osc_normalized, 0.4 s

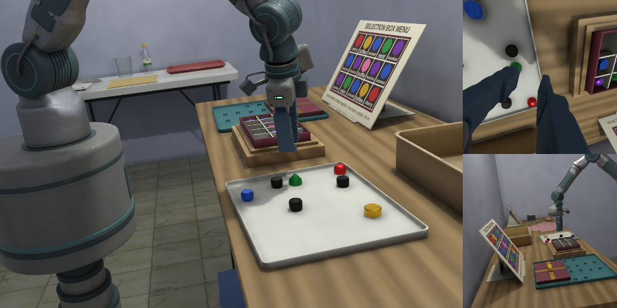R 458 -363 95, 16 17 -97, 66 71 23, 33. Base. Camera -7 -1086 376, 39 86 -33, 89 -44 -11

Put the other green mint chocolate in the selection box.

[-0.029, -0.093, -0.246, -0.008, -0.009, 0.083, 0.27, 0.000, 0.000, 0.000]
